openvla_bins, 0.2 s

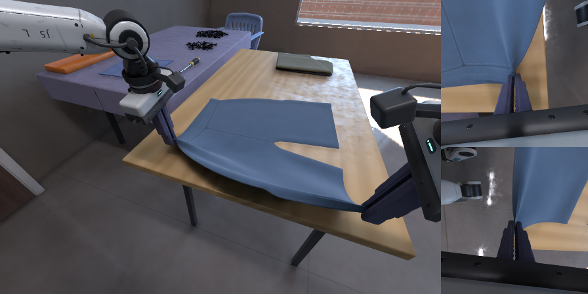R 239 102 296, 5 65 76, 36 -72 59, 4. L -137 -22 511, 7 62 78, -36 74 -56, 5. Base. Head 11 42. Camera 389, 0 -74 -67

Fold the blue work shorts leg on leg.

124 126 113 130 128 128 13 123 134 115 130 128 127 0 128 128 128 128 128
